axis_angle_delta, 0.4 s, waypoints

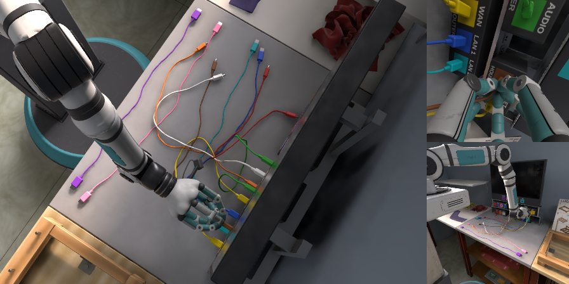R 736 -186 132, 95 -1 -32, 25 -60 76, 6, tips 0 -12 145, 9 -3 143, 7 9 141, -6 8 144, -11 -4 145. Base. Camera 748 -245 1274, -11 19 -98, 85 53 1

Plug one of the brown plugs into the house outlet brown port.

position: -0.8 0.0 0.2; rotation: -0.06 0.99 0.11 3.7; gripper: 3.3; thumb: 0.0 -1.4 0.1; index: 1.5 -0.4 0.3; middle: 0.7 1.1 0.5; ring: -0.9 1.3 0.3; little: -1.4 -0.4 0.1
